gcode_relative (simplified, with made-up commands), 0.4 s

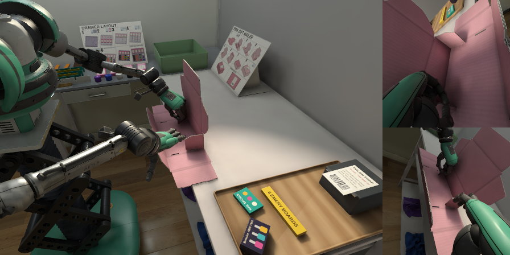R 397 -219 869, 7 7 -99, 58 81 10, 96, tips 15 -36 106, 21 130 107, 4 130 107, -13 131 105, -31 125 83. L 513 71 807, 23 7 -97, -57 82 -8, 0, tips 16 -36 105, 20 -50 107, 6 -46 61, -10 -44 55, -22 -42 50. Base. Camera 364 -720 1346, 20 78 -59, 96 -27 -3

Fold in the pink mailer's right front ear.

T1 G91 G1 X-73.9 Y-9.1 Z-13.7 A1.8 B-1.1 C-2.4 S96.0
